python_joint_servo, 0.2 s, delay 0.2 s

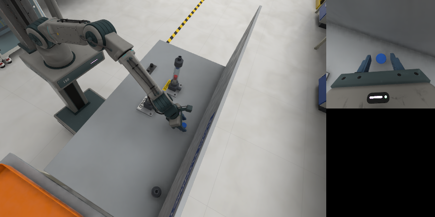R joints -11 65 -15 59 51 35 118, 836 118 908, 47 30 -83, 54 -84 0, 56. Torso joints 572. Camera 912 -282 1664, -24 46 -85, 81 58 9
arm.servo_j([-0.194, 1.137, -0.254, 1.024, 0.894, 0.603, 2.066])
arm.gripper.move(0.056)
torso.move(0.572)

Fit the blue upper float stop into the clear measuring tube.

arm.servo_j([-0.194, 1.136, -0.254, 1.025, 0.893, 0.603, 2.067])
arm.gripper.move(0.016)
